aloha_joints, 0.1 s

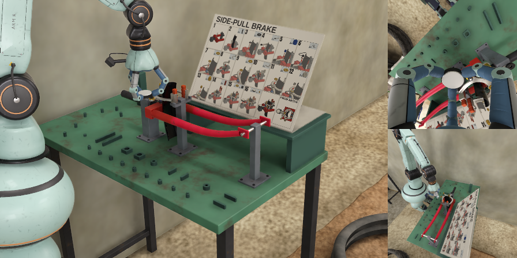R joints 39 -2 126 7 49 -51, 256 -211 208, 0 -1 -100, 99 13 0, 37, tips 0 -25 132, 23 14 132, -25 14 132. Torso joints 245. Base. Camera -977 -1106 826, 78 46 -43, 50 -87 -3
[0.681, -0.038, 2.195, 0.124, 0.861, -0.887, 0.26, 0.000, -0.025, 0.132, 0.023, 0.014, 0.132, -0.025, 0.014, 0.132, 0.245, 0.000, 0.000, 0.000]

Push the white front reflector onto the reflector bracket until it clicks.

[0.534, -0.031, 2.135, 0.105, 0.902, -0.758, 0.16, 0.000, -0.013, 0.125, 0.006, 0.005, 0.122, -0.008, 0.004, 0.122, 0.245, 0.000, 0.000, 0.000]
